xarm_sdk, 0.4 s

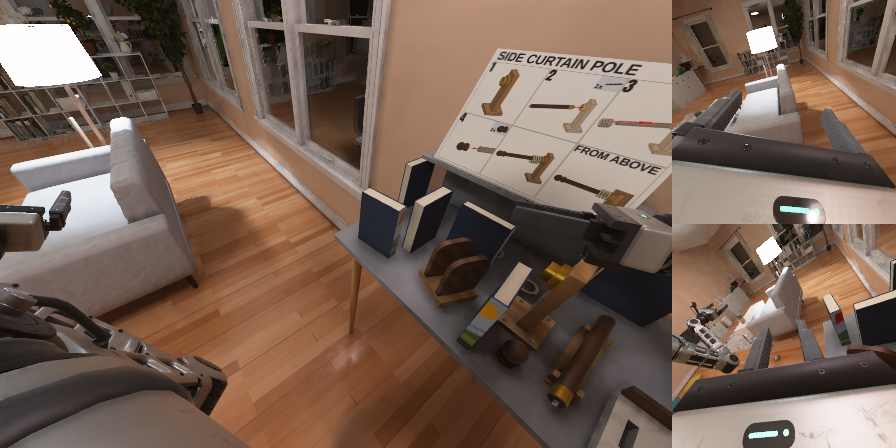R 473 -101 1138, 23 96 -15, 91 -26 -32, 36. L 175 622 1144, 55 83 -7, 74 -52 -43, 110. Base. Head 25 42. Camera 116 35 1353, 68 31 -67, 42 -91 0
right.set_servo_cartesian([473.3, -100.8, 1138.0, -114.9, -69.6, 10.4])
right.set_gripper_position(279)
left.set_servo_cartesian([174.6, 622.3, 1144.1, -99.2, -64.3, -25.1])
left.set_gripper_position(850)
base.move(0.0, 0.0, 0.0)
head.move(24.9, 41.8)

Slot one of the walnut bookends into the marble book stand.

right.set_servo_cartesian([492.8, -91.7, 1113.9, -133.4, -67.5, 11.5])
left.set_servo_cartesian([174.7, 622.3, 1144.0, -99.2, -64.3, -25.1])
base.move(-0.2, 0.0, 0.0)
